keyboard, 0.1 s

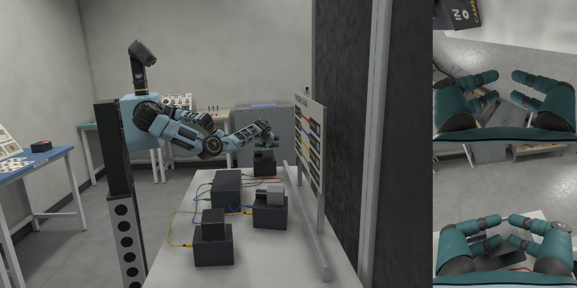R 245 426 1486, 25 60 76, 95 0 -31, 8, tips 19 -12 109, 19 12 109, -19 12 109, -19 -12 109. L 26 470 1608, 52 84 11, -85 51 14, 16, tips 19 16 109, 19 -16 109, -19 -16 109, -19 16 109. Base. Camera 1434, -2 26 97, 100 8 0

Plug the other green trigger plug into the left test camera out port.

L> d5 f6 s14 k4 q6 j3
